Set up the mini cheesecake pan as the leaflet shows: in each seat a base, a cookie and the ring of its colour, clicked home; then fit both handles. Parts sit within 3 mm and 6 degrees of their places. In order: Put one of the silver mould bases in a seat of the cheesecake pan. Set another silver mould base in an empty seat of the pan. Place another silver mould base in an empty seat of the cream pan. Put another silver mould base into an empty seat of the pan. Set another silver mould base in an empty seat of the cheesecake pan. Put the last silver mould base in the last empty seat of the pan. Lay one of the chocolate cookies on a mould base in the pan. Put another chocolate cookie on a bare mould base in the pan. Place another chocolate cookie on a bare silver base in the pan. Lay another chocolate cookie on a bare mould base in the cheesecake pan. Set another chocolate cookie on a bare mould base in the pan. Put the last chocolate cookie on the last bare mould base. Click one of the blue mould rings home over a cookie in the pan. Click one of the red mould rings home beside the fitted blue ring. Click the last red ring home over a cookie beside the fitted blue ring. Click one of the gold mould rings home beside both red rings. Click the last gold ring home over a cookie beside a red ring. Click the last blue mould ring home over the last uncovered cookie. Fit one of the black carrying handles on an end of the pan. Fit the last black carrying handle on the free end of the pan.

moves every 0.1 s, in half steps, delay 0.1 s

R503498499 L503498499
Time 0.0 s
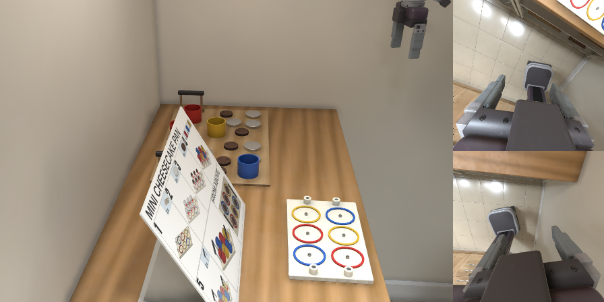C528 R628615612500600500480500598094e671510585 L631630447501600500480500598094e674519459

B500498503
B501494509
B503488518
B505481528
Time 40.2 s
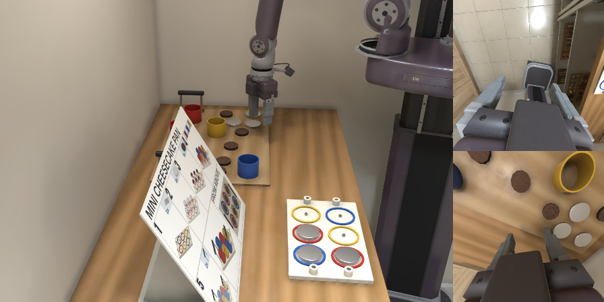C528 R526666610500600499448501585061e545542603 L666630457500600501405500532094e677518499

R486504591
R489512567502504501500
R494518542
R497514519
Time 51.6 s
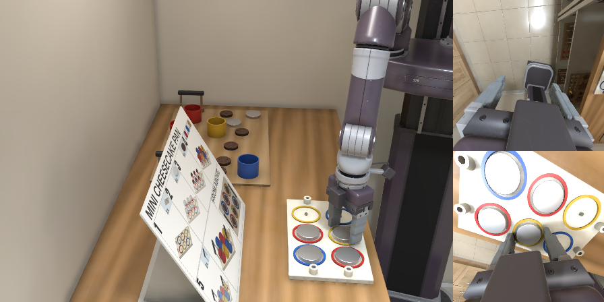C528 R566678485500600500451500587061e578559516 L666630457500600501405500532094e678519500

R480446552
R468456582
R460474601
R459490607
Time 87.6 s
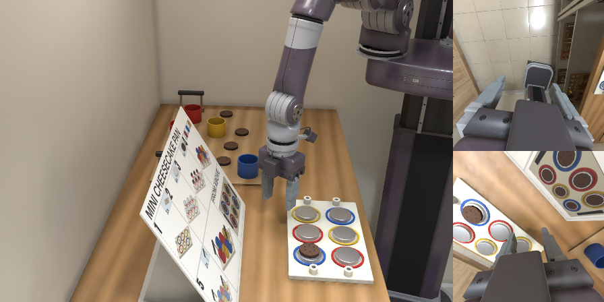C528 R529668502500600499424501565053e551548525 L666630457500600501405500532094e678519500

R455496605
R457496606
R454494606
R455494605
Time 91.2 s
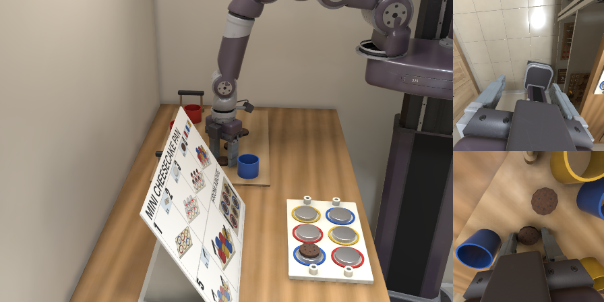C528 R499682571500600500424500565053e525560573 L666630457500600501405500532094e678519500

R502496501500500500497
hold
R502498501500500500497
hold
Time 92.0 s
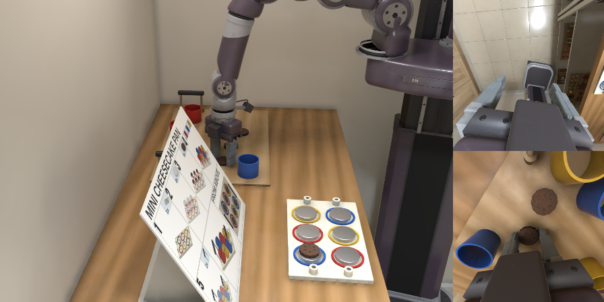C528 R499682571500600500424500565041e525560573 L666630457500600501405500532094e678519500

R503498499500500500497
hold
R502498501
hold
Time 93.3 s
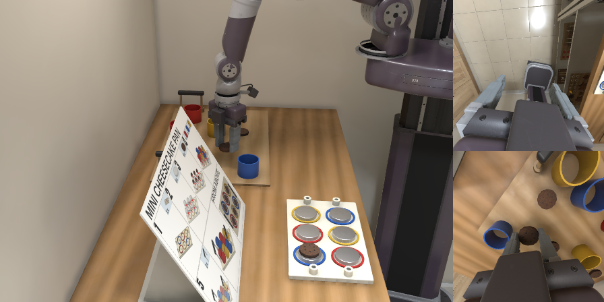C528 R502667566499600500424499565041e529547570 L666630457500600501405500532094e678519500

R562488409
R565502404
R565504404
R565506404
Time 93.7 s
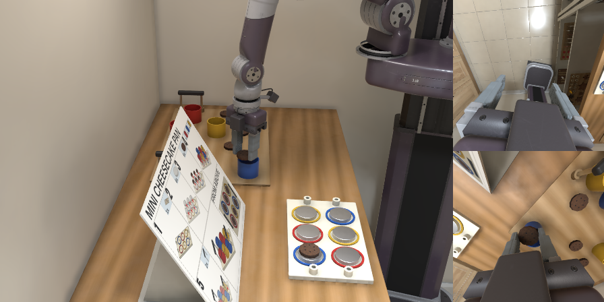C528 R514665546500600501424499565041e535542556 L666630457501600501405500532094e678519500

R565506404
R566506402
R566504402
R566506402
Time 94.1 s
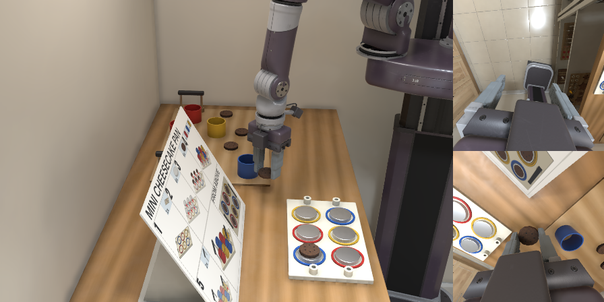C528 R527666526499600501424499565041e544542539 L666630457501600501405500532094e678519500

R565506404
R565506404
R565506404
R565506404
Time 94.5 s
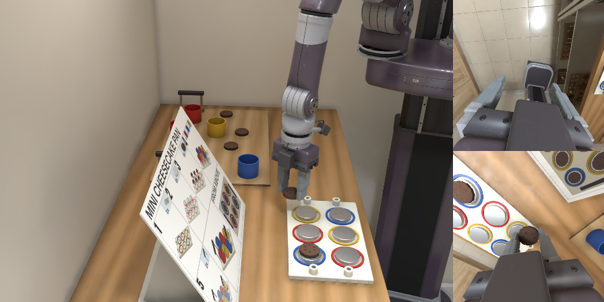C528 R540668505499600501424499565041e555545525 L666630457500600501405500532094e678519500

R564506403
R565506401
R564508403
R560510408
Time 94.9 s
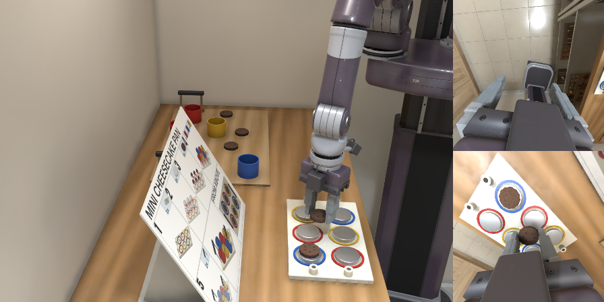C528 R553669484499600501424499565041e567549514 L666630457500600501405500532094e678519500

R555512416
R543518438
R529524459
R513522480
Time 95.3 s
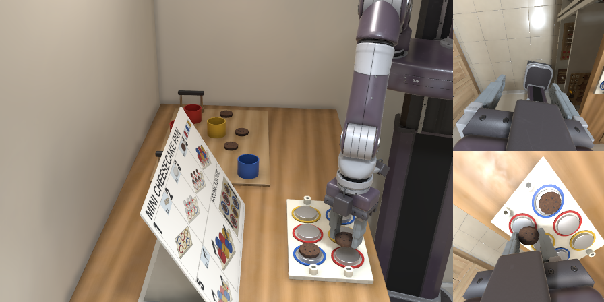C528 R564673469500600501424499565041e577557506 L666630457500600501405500532094e678519500

R503514495
R501506503
hold
hold
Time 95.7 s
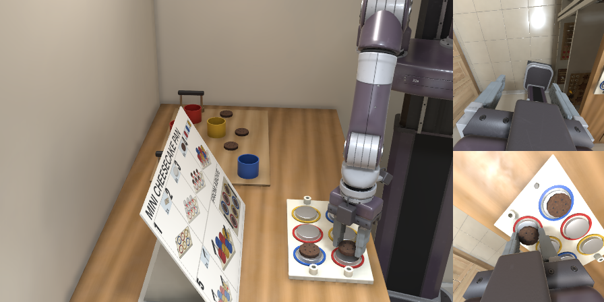C528 R564676467500600500424500565041e578561505 L666630457500600501405500532094e678519500

hold
hold
hold
R499500502
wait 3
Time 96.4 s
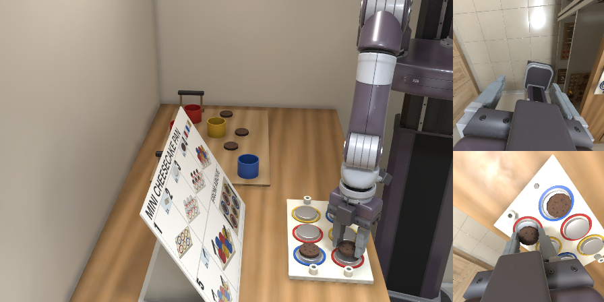C528 R564676467500600500424500565041e578561505 L666630457500600501405500532094e678519500

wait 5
R502504501
R501510498
R500512500
R501508503
hold
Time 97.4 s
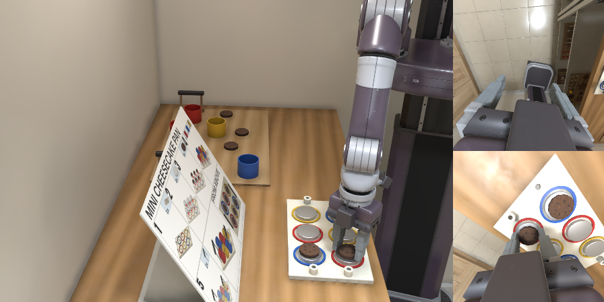C528 R564678467500600500424500565041e578563505 L666630457500600501405500532094e678519500

hold
hold
R502498501500500500512
hold
hold
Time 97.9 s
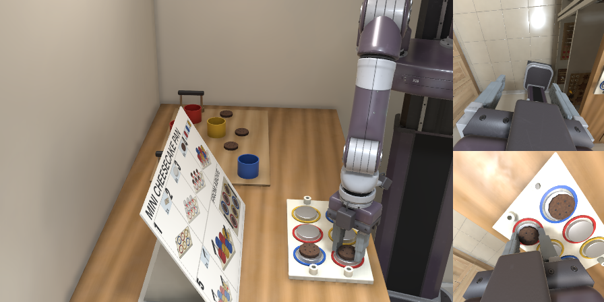C528 R564678467500600500424500565051e578564505 L666630457500600501405500532094e678519500

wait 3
R499490502
R498478503
R492466512
R482458527
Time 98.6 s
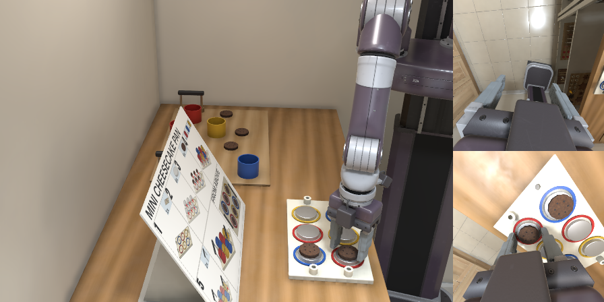C528 R564676467500600500424500565053e578562505 L666630457500600501405500532094e678519500

R461462549
R443474568
R435488581
R432496585
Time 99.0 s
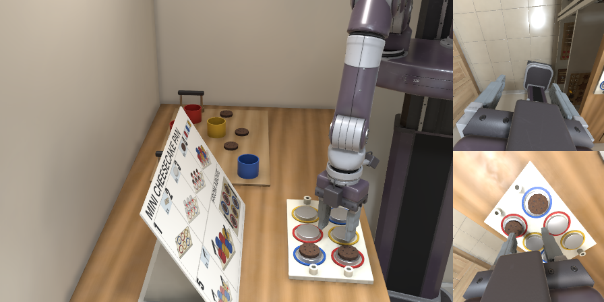C528 R557669476500600500424500565053e572553510 L667630457500600501405500532094e678519500

R432500585
R432498582
R431498584
R432498585
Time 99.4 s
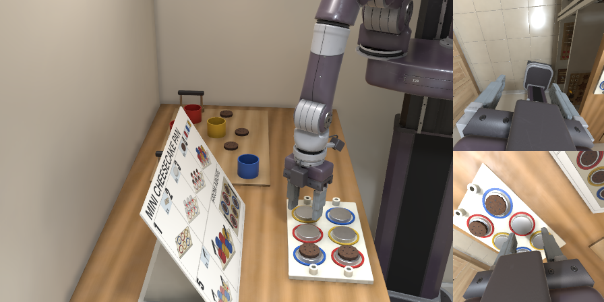C528 R542669493500600499424501565053e560549519 L666630457500600501405500532094e678519500

R432498585
R432500585
R431500584
R432498582
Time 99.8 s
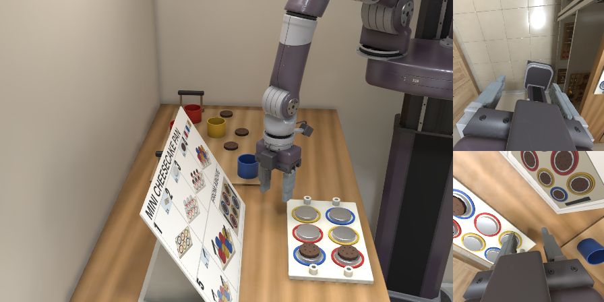C528 R528669511500600499424501565053e548548530 L666630457500600501405500532094e678519500

R432498582
R433498583
R431500584
R431500584
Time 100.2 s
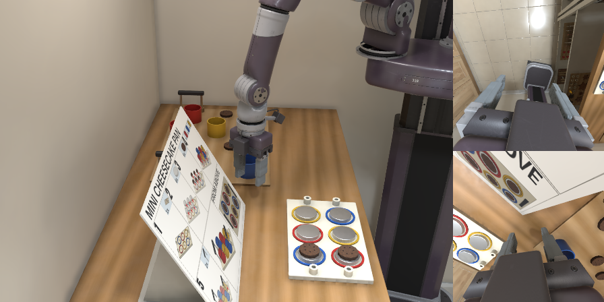C528 R513669528500600500424501565053e539548542 L666630457500600501405500532094e678519500

R432498582
R431498584
R433500583
R433498583
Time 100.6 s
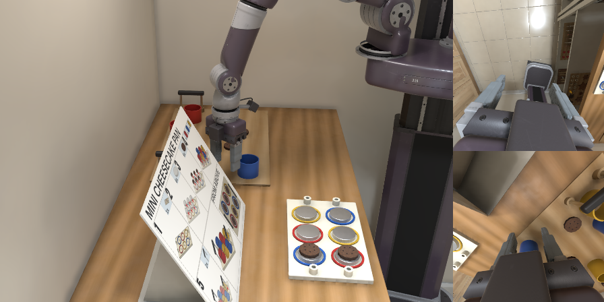C528 R498669545501600500424501565053e531551556 L666630457500600501405500532094e678519500

R438498576
R446498565
R459500547
R473500535
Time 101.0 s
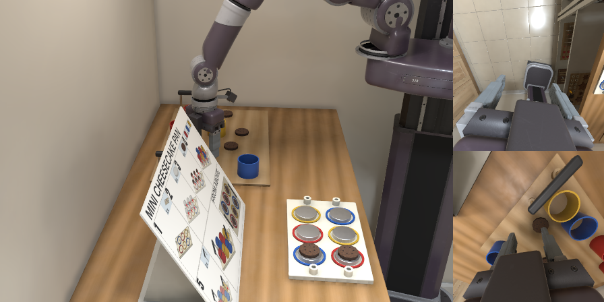C528 R485669561501600500424501565053e526556567 L666630457500600501405500532094e678519500

R488500518
R497502508
hold
hold
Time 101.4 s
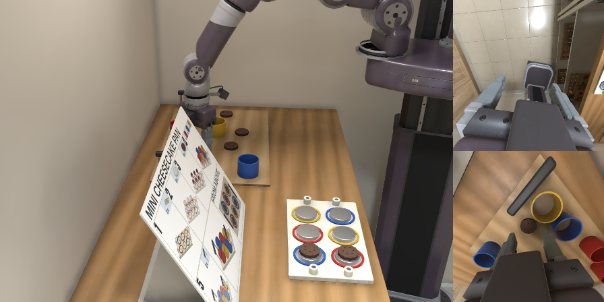C528 R481670566500600500424500565053e525558570 L666630457500600501405500532094e678519500

hold
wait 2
R504496501
hold
hold
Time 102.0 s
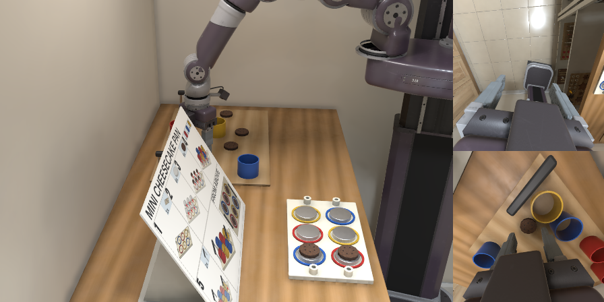C528 R482670566500600500424500565053e525558570 L666630457500600501405500532094e678519500

hold
R503516499497510501500
R504536501497518501500
R503544502500514500500
R502538501
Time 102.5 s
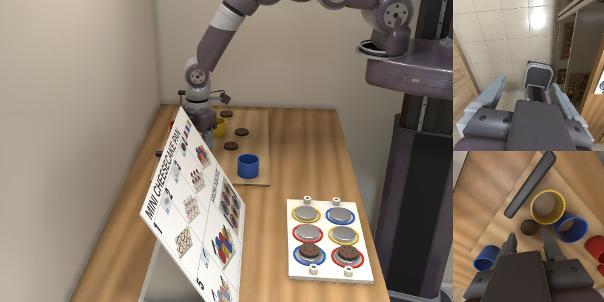C528 R482674566500600499429501570053e524561570 L666630457500600501405500532094e678519500

R503528499
R504518501
R503510502
R502504501
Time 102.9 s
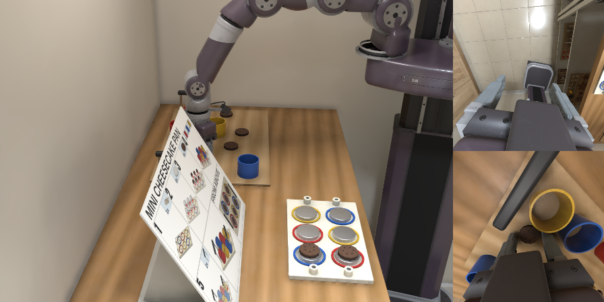C528 R482681566500600500430500572053e523567570 L666630457500600501405500532094e678519500

R502500501
hold
hold
R502498501500500500497
R502498501500500500496
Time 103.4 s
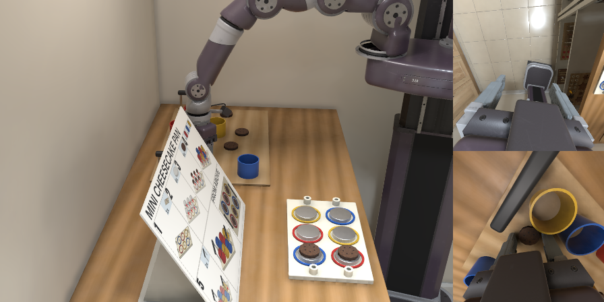C528 R482682566500600500430500572053e523568570 L666630457500600501405500532094e678519500

R502496501500500500497
hold
R503498502499500502497
hold
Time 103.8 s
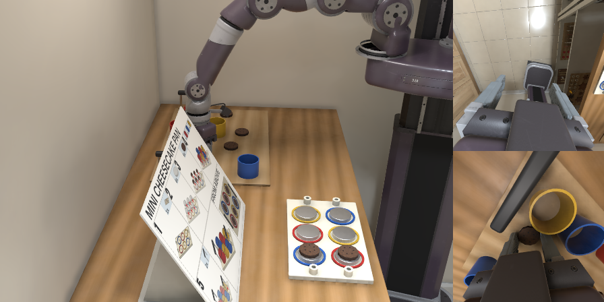C528 R482681566500600500430500572047e523568570 L666630457500600501405500532094e678519500

R502498501500500500497
hold
hold
hold
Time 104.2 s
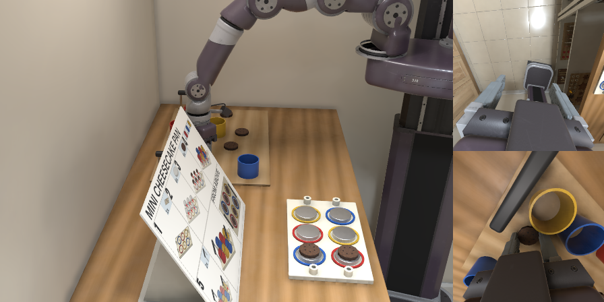C528 R482682566500600500430500572042e523568570 L666630457500600501405500532094e678519500

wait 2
R503486502
R506472499
R515464484
R533464464
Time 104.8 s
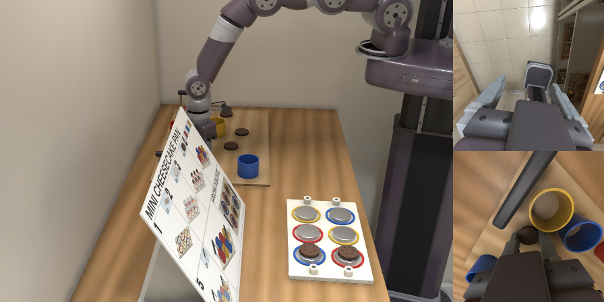C528 R482679566500600500430500572042e524566570 L666630457500600501405500532094e678519500

R552472443
R565482426
R574490417
R574492417
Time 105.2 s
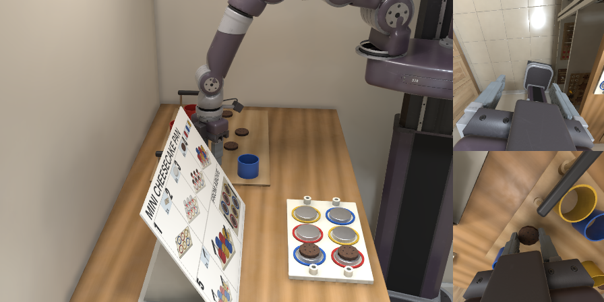C528 R491674554499600500430500572042e527557562 L666630457500600501405500532094e678519500

R573494418
R574494417
R572494416
R575494415
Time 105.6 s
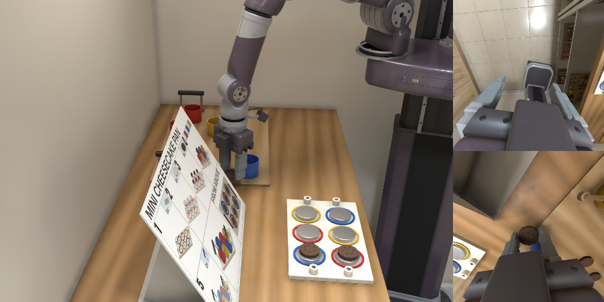C528 R506673536499600500430499572042e534552548 L666630457501600501405500532094e678519500

R572494416
R574494417
R573494414
R573494414
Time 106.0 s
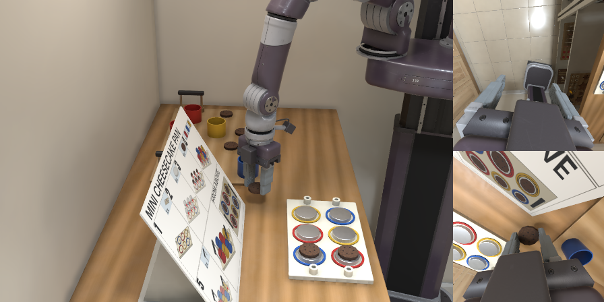C528 R521672518499600500430499572042e544550535 L666630457501600501405500532094e678519500

R572494416
R572496416
R569498421
R563502429
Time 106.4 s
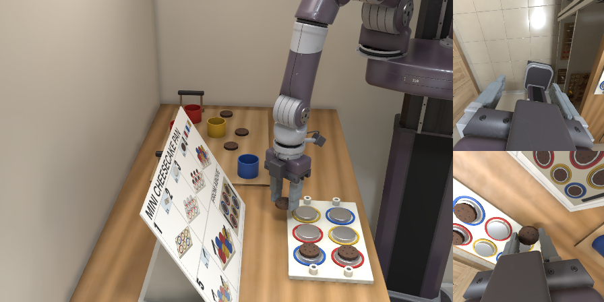C528 R536671500499600500430499572042e555551522 L666630457500600501405500532094e678519500

R548512445
R530518465
R514518483
R506514494
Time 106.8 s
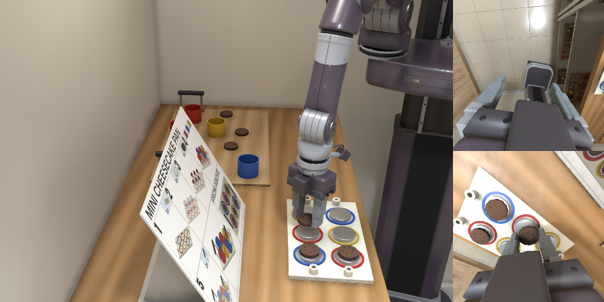C528 R546673488500600500430500572042e563554515 L666630457500600501405500532094e678519500

R502506501
hold
hold
hold
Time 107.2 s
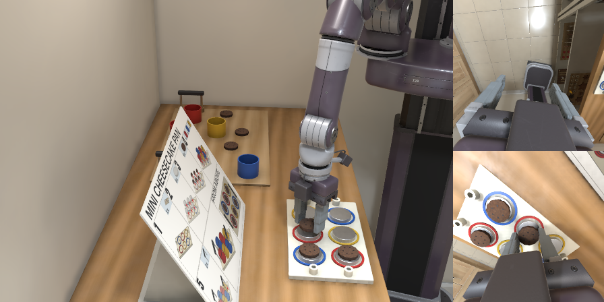C528 R547675487500600500430500572042e563556514 L666630457500600501405500532094e678519500

hold
hold
R499500502
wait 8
R501504503
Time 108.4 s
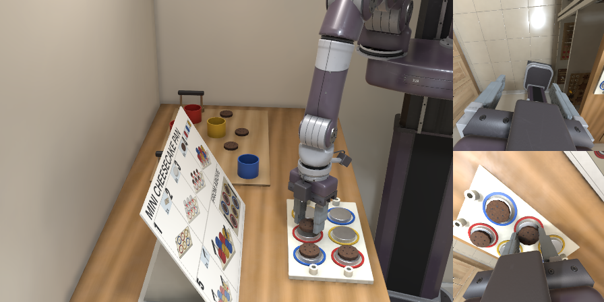C528 R546676487500600500430500572042e563556514 L666630457500600501405500532094e678519500

R501510503
R501512503
R501510503
hold
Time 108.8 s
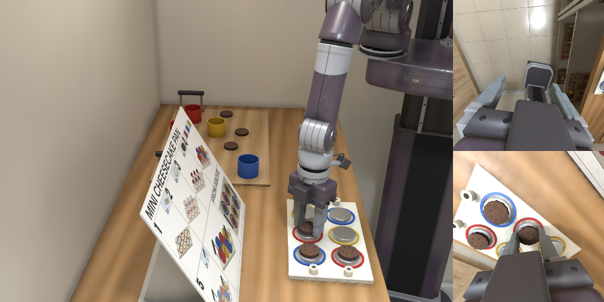C528 R546678487500600500430500572042e563558514 L666630457500600501405500532094e678519500

hold
hold
R502496501
R502494501
R501494503
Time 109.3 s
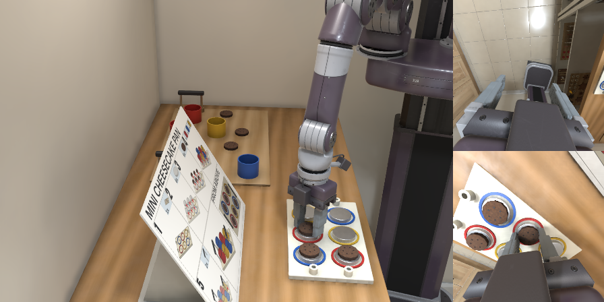C528 R546678487500600499430500572042e563558514 L666630457500600501405500532094e678519500

R502496504
R504498505
hold
hold
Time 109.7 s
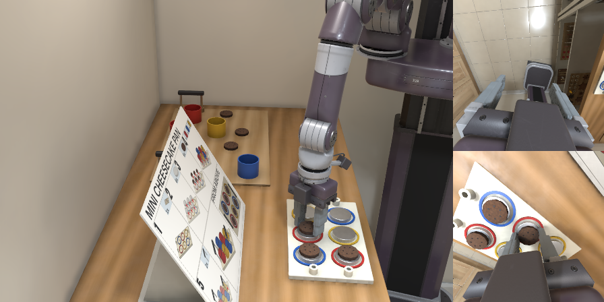C528 R547678488500600499430500572042e563558514 L666630457500600501405500532094e678519500

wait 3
R502498501500500500511
hold
hold
R501498503
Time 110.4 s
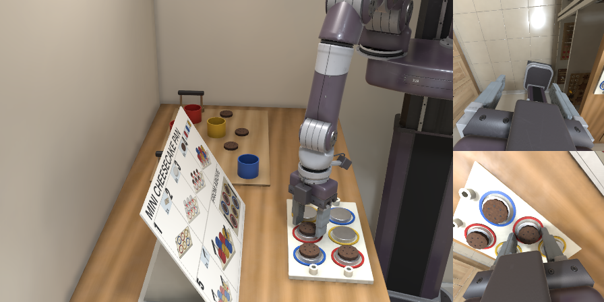C528 R547678488500600500430500572053e563558514 L666630457500600501405500532094e678519500

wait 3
R502498501500500500497
R502498501500500500496
hold
R499498502500500500497
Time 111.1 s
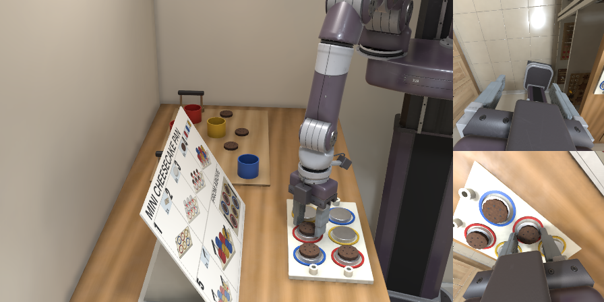C528 R547678488500600500430500572049e563558514 L666630457500600501405500532094e678519500

hold
R501498503500500500497
hold
R502498501500500500497
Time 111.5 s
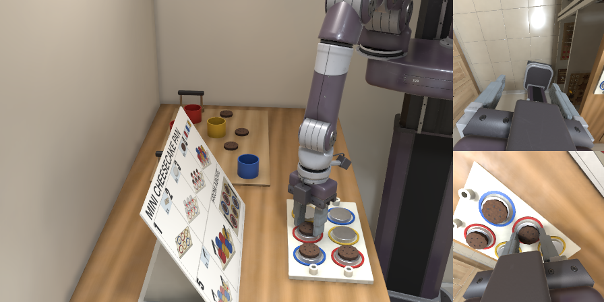C528 R546678488500600500430500572043e563558514 L666630457500600501405500532094e678519500

hold
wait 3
R502496501
hold
R500496500
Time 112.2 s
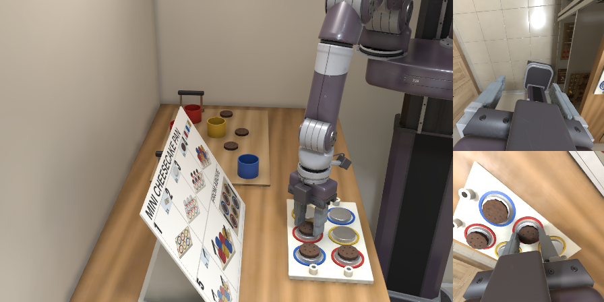C528 R547678488500600500430500572042e563558514 L666630457500600501405500532094e678519500

R498498499
hold
R499500502
R501500503
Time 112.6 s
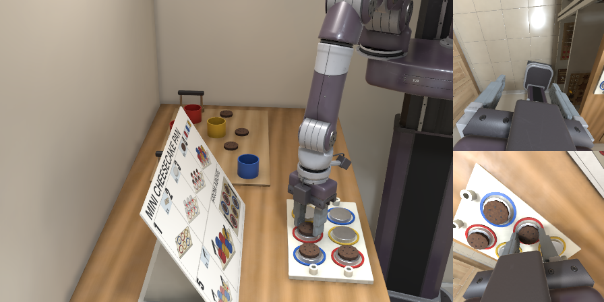C528 R546678487500600500430500572042e563558514 L666630457500600501405500532094e678519500

hold
hold
hold
R502498501499500502511
hold
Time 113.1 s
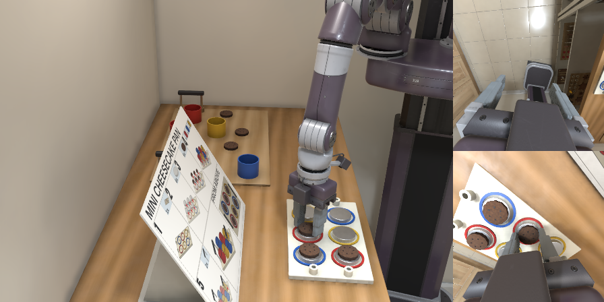C528 R546678487500600500430500572042e563558514 L666630457500600501405500532094e678519500

hold
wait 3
R501490503
R499480504
R493466517
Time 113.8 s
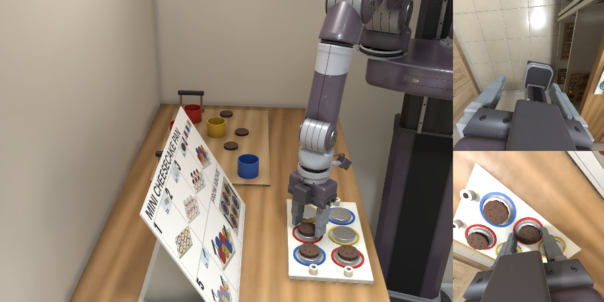C528 R546677487500600500430500572053e563557514 L666630457500600501405500532094e678519500

R487456534
R476462566
R466476592
R460488605
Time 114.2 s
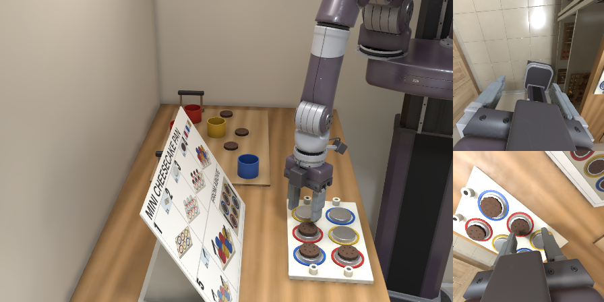C528 R543670495499600499430500572053e561549519 L666630457500600501405500532094e678519500

R458494608
R458494608
R460494608
R459496610
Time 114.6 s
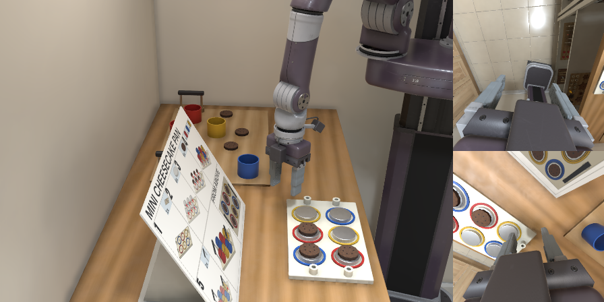C528 R534668517500600499430501572053e551544532 L666630457500600501405500532094e678519500

R459496610
R459496610
R459496610
R458494608
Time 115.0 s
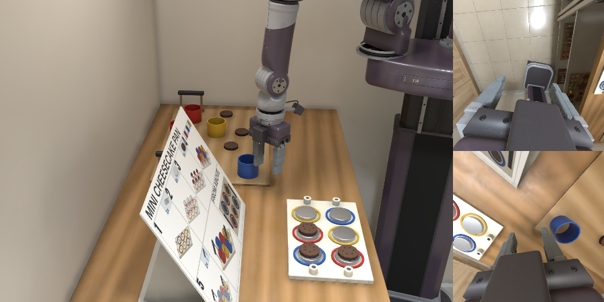C528 R526667540500600499430501572053e541543548 L666630457500600501405500532094e678519500

R459494610e463498581 Le500502500
R460496608
R459496610
R456496610
